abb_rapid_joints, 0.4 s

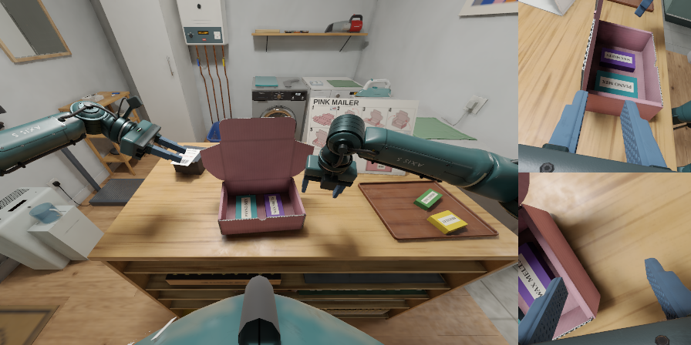R joints 82 45 -80 113 -107 94 -100, 462 -174 124, 24 -5 -97, -24 -97 -1, 76. L joints 89 59 -89 79 -34 71 -78, 524 227 209, 4 -85 -52, -100 -5 0, 34. Torso joints 406. Base. Head 0 40. Camera 114 0 484, 77 0 -64, 0 -100 0
T_ROB_R: MoveAbsJ [82.4,44.8,-80.0,113.4,-106.8,93.6,-99.5], vmax, fine, tool0;
T_ROB_R: g_MoveTo 76.3;
T_ROB_L: MoveAbsJ [88.8,59.2,-88.9,78.7,-34.1,71.1,-77.6], vmax, fine, tool0;
T_ROB_L: g_MoveTo 33.6;
Set_torso [406.0];
Set_base [0.0,0.0,0.0];
Set_head [0.0,40.0];

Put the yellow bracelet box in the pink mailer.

T_ROB_R: MoveAbsJ [80.5,59.2,-78.1,114.7,-105.6,92.5,-98.4], vmax, fine, tool0;
T_ROB_L: MoveAbsJ [88.9,59.2,-88.9,78.8,-34.1,71.1,-77.6], vmax, fine, tool0;
Set_base [0.2,0.0,0.0];
